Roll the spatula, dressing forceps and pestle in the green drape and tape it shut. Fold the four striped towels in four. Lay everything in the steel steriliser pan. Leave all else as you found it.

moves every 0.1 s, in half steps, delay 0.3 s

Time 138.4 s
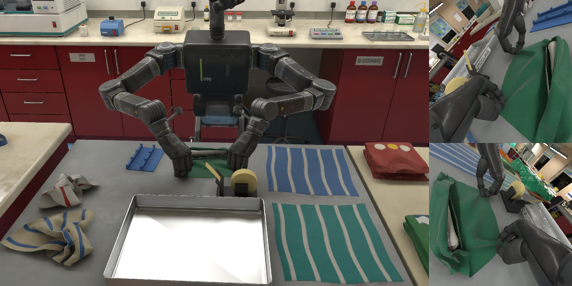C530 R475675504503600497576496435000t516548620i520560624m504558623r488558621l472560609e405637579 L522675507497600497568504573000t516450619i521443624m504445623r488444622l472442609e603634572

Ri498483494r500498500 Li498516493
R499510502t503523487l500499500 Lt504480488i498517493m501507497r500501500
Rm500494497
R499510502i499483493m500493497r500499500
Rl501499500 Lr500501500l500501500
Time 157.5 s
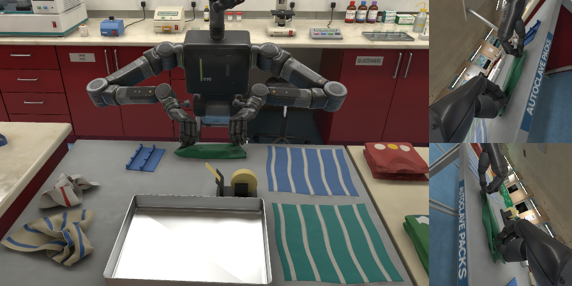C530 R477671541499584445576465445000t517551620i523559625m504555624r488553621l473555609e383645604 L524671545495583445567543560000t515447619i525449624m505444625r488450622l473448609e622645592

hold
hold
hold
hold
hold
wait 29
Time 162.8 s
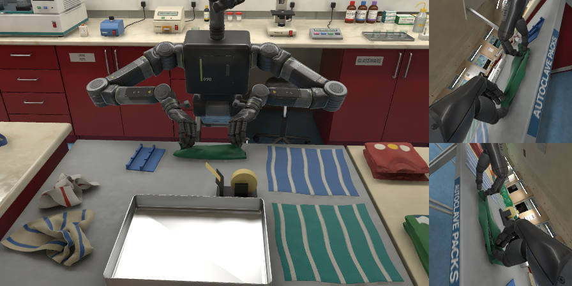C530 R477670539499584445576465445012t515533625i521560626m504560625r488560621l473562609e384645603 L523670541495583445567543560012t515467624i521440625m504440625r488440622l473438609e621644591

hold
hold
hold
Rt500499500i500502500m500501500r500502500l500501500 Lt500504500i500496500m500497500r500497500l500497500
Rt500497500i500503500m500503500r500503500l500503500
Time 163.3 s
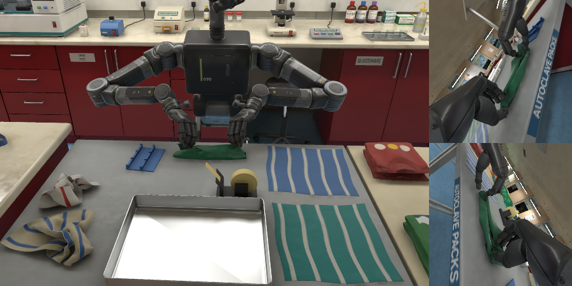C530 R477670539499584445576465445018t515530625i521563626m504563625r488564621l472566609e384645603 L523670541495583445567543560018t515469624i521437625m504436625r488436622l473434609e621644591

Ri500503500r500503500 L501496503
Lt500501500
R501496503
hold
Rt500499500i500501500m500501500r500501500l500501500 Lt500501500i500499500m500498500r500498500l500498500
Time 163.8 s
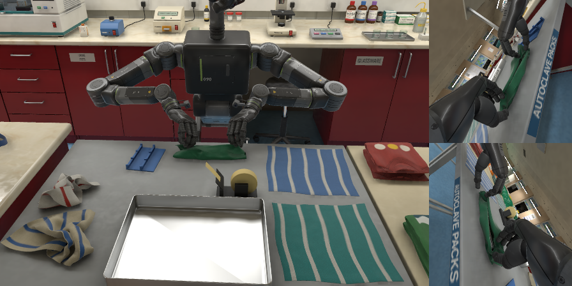C530 R477670539499584445576465445023t515528625i521566626m504566625r488566621l472568609e384645603 L523670541495583445567543560024t515473624i521434625m504434625r488433622l473431609e621644591

R499494502m500502500l500502500 L501496503
R497490501i500501500m500501500r500501500 L502492504t500503500i500497500m500497500r500497500l500497500
R496488500t501497500i500502500m500502500r500502500l500502500 L504488505
R495488501t501498500m500501500 L505488503
R496488502501502498500t500498500i500502500m500502500r500502500l500502500 L503488502502498501500
R498486503504504498500 L503486502504498500500t500501500m500499500r500499500l500499500
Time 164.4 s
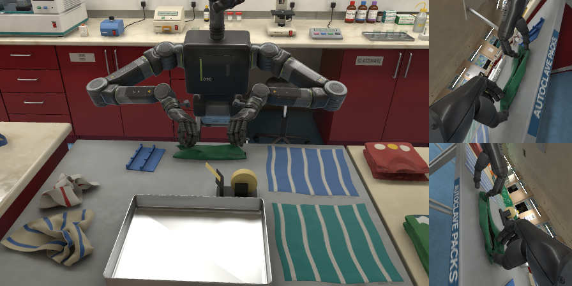C530 R477669539499584445576465445026t514526625i521567626m504568625r488568622l472570609e384644603 L524670542495583445567543560028t515474624i521432625m504431625r487431622l472429609e621644591

R496480502509508496500t500498500i500502500m500502500r500501500 L502482504508496502500
R495474504514510496500r500501500l500501500 L505480503511494502500t500501500i500499500m500499500r500499500l500499500
R496468507516512496500m500502500r500502500l500502500 L506474506513492501500l500499500
R498468508517514494500t500499500i500501500 L509470505515490502500t501502500i500498500m500499500r500499500l500499500
R498472511513518489500t500499500e507484483 L510470506514488504500l500499500
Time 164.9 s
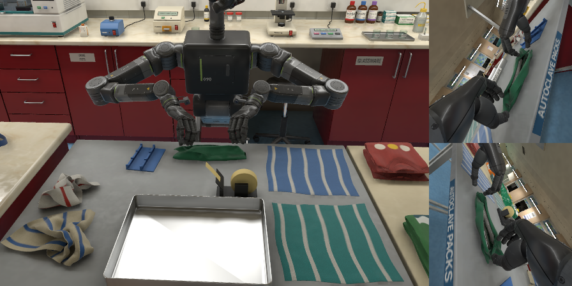C530 R476667539499585448574465442031t515524625i521570626m504570625r487570622l472573609e383643603 L525667542496585447566542562032t514477624i521430625m504429625r487429622l472427609e622642591

R498478511510522487500 L510474506513488505500m500499500r500499500l500499500
R499482513506522485500 L511476509511486509500
R501482514505522487500t500499500i500501500m500501500r500501500l500501500 L513478510508486509500i500499500m500499500r500499500l500499500
R502484517505522487500 L515480511506484510500
R502484517505524487500t500499500i500501500r500501500 L513480510506484510500
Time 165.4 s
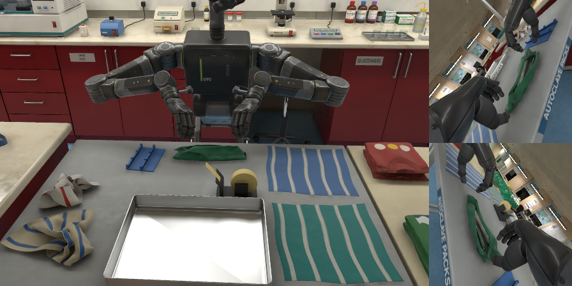C530 R475660541499591459563468429035t515522625i521572626m504572625r487572622l472574609e385639599 L527661543497590457559536572035t515478624i521428625m504428625r487428622l472426609e621637588

R501486519504524486500 L508486507505488507500e503488499
R502488520505522487500 L503492502e503490499
R502492513502514492500
hold
hold
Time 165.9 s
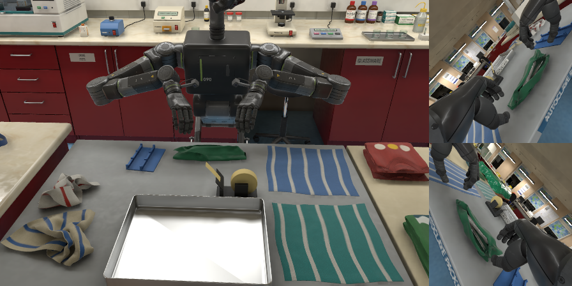C530 R475657545503593463544465417037t515521625i521573626m504573626r487573622l472575609e387641596 L530657545495592462547536581036t515478624i521427625m504427625r487427622l472425609e622635589

hold
hold
B496500500
B483500498
B469501497
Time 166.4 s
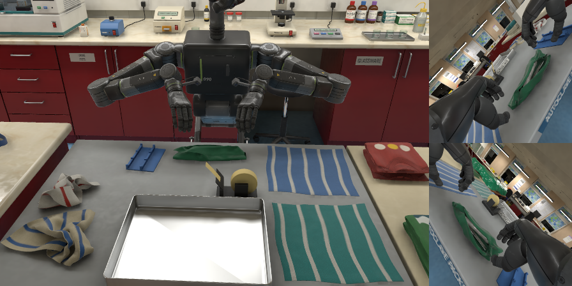C530 R475656546504593463537465414037t515521625i521573626m504573626r487573622l472575609e388641595 L530657545495593463546536581036t515478624i521427625m504427625r487427622l472425609e622635589

B461501496
B464501497
B477500498
R499506490503500499500
hold
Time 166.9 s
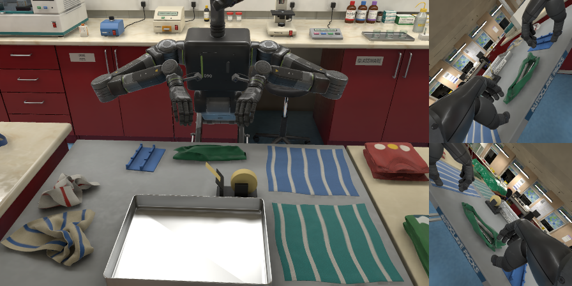C530 R475655561503593463537464414037t515521625i521573626m504573626r487573622l472575609e389641607 L530656559494592462547536581036t515478624i521427625m504427625r487427622l472425609e622635599

L499504490502500501500
hold
L501492510
hold
hold
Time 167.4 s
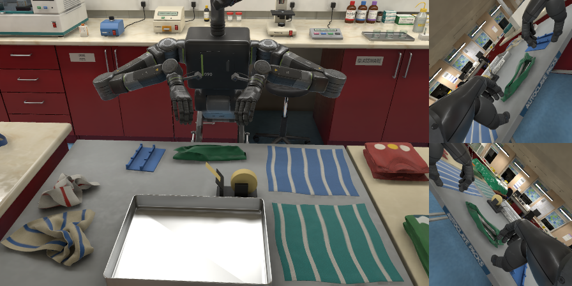C530 R475657562504593464536465413037t515521625i521573626m504573626r487573622l472575609e389641613 L529657561494593463547535581036t515478624i521427625m504427625r487427622l472425609e622635604

hold
hold
hold
hold
Rt505501500i500504500m500501500
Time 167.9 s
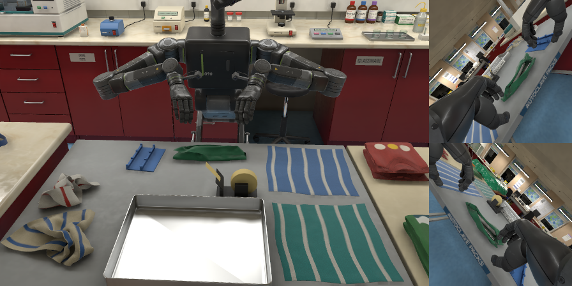C530 R475656563504593464536465414037t515521625i521573626m504573626r487573622l472575609e389641613 L530657562494593463547536581036t515478624i521427625m504427625r487427622l472425609e622635604

Rt529515497i501522499m500512502r500505501l500501500
Rt548536485i503544492m500532502r498525501l497509499
Rt546555468i505559475m500564488r497545494l493523495
Rt518562457m501562477r496556480l490538483
Rt491550462i502521484m501541477r497543477l492535479
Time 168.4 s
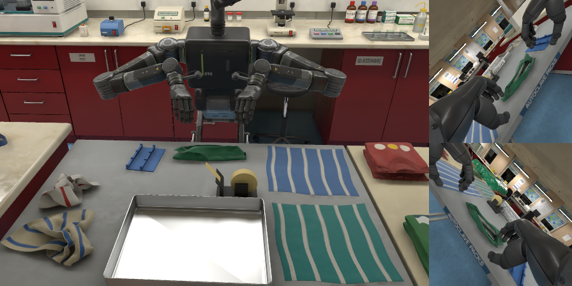C530 R475656563504593464536465414040t534529624i522588626m504581627r487577622l472576609e389641613 L530657562494593463547536581036t515478624i521427625m504427625r487427622l472425609e622635604

Rt489526480i501509492
Rt492509493i501505495m500506494r499509491l498509491
Rt494503499
Rt495502500 Lt504499501i500496501m500499500
Ri500499500l500501499 Lt528485498i501479500m500487503r500495500l500499500
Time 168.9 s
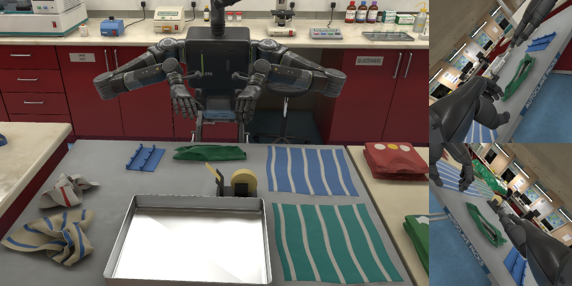C530 R475656563504593464536465414030t561602575i527642599m504652604r483642600l461620588e389641613 L530657562494593463547536581036t515478624i521427625m504427625r487427622l472425609e622635604

Lt548464485i503454491m500460501r499481502l497491499
Ri500503496 Lt546446468i504446479m500443492r497452493l492473493
Lt519439457i504458477m500442479r496439478l490461482
Lt493451463i502479485m501466482r497457479l492465479
Lt485473480i501491492m501486489
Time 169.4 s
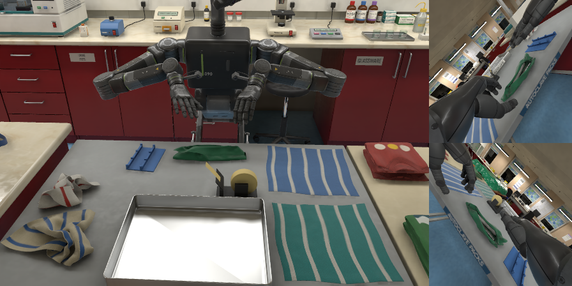C530 R475656563504593464536465414027t556604574i526639603m504653602r482645597l460623585e389641613 L530657562494593463547536581045t556455617i523392622m504399629r487413624l470419609e622635604

Lt492490492i501494493m500491491r499492492l498493493
Lt494496499l499498497
L499498502i500497497m500495495
R502498501503500499500 L497498501504498500500
R504498498507502500500 L494498499507498500500
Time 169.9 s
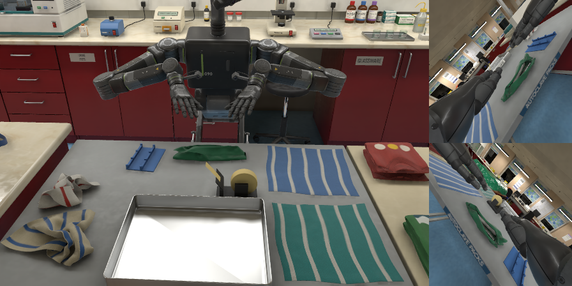C530 R475656563504593464536465414028t556604574i526640601m504653602r482645597l460623585e389641613 L530657562494593463547536581029t560398574i527358598m504349605r483357600l460378587e622635604

R506498497510502499500 L492498498509498501500
R507500495513504498500 L490502497513496501500
R508502493515504497500 L489502496518494501500
R509504492517504498500 L485504494518494501500
R509506492520504498500 L485506494518494501500
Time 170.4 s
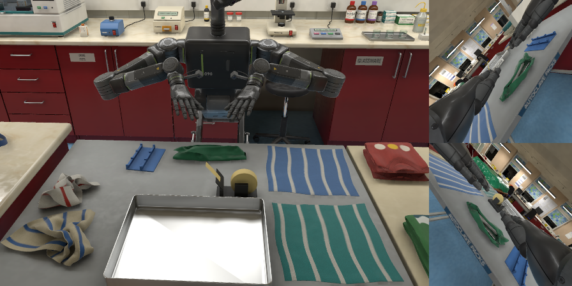C530 R476656563504595469535469412028t556604574i526640601m504653602r482645597l460623585e390641612 L528657561494594467546532583030t556396574i527356597m504347602r482356598l460377585e621634602

R509508492520506498500 L485510494520494502500
R508510491518506497500 L488512493520494502500
R509512489517504498500 L489514491518494501500
R509514489517504498500 L489516491518494501500
R509516489518504497500 L489518491519494499500
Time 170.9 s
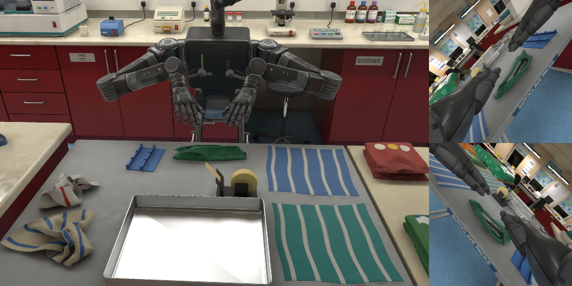C530 R479659561505599485530485406028t556604574i526640601m504653602r482645597l460623585e395640606 L525660560494599485540516590030t556396574i527356597m504347602r482356598l460377585e615635596

R509518489518504497500 L491518492521494500500
R506522490515504497500 L491522492516496500500
R508528491 L492528491511498502500
R508532491 L491532492
R506534490 L495534493
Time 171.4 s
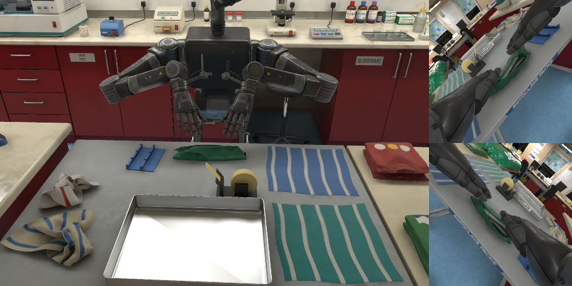C530 R481663558507600499527497404028t556604574i526640601m504653602r482645597l460623585e398641604 L523664558494600499536503593030t556396574i527356597m504347602r482356598l460377585e611636594

R504530493500500500500 L496530495e499510502
R503524495 L498524496
R502514497 L497514498
L498506499
R501500503
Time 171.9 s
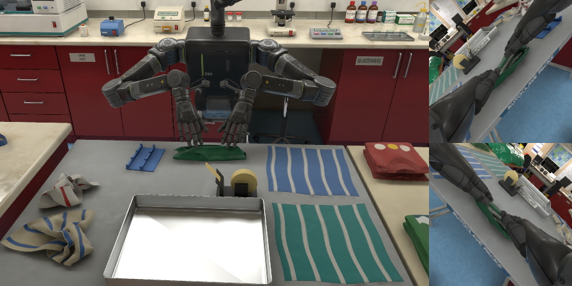C530 R482671556507600502527500404028t556604574i526640601m504653602r482645597l460623585e400645604 L521672556494600503536500593030t556396574i527356597m504347602r482356598l460377585e609639593

L501498503
hold
hold
hold
hold
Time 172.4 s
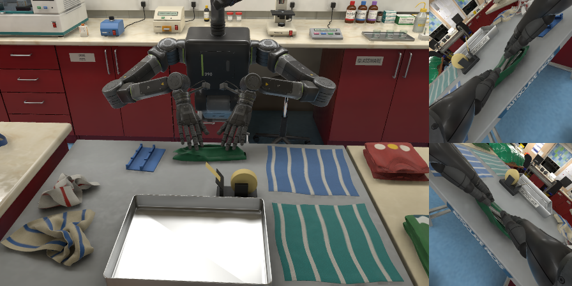C530 R482673556507600502527500404028t556604574i526640601m504653602r482645597l460623585e400646604 L521674556494600502536500593030t556396574i527356597m504347602r482356598l460377585e609640594

R499498502 L499500502
R499502502 L499502502500498500500
R500504500 L499504502
R500504500 L499506502
R499504502 L499506502
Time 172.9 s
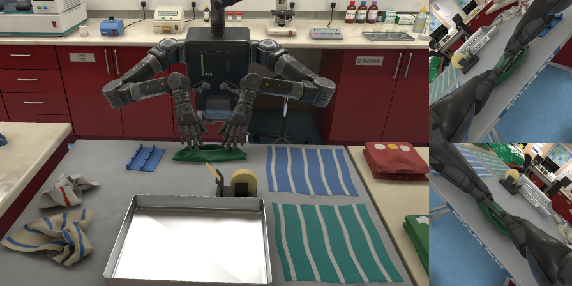C530 R482673556507600502527500404028t556604574i526640601m504653602r482645597l460623585e400646604 L521674556494600502536500593030t556396574i527356597m504347602r482356598l460377585e609640594

R499504502e499496502 L501506503
R499506502 L501506503
R499504502 L502506501
R501504503500502500500 L500504500
hold
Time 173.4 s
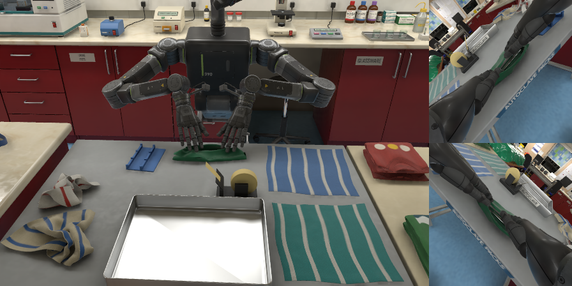C530 R482674555507600502527500404028t556604574i526640601m504653602r482645597l460623585e400647604 L521676556494600502535500594030t556396574i527356597m504347602r482356598l460377585e609641594

L499498502
hold
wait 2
R498500499500498500500m500499500 L503500499
R496500495 L502502497
R497500489 L503506490502500501500
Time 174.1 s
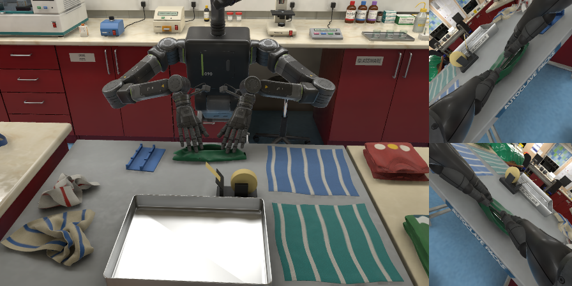C530 R482675555507600502526500403028t556604574i526640601m504654602r482645597l460623585e400647605 L521677556494600502535500594030t556396574i527356597m504347602r482356598l460377585e609641594

R497500485 L501506487
R498500483 L500506484
R498500483 L498506483
R498502483 L499506481
R499504481 L499508481i500501501
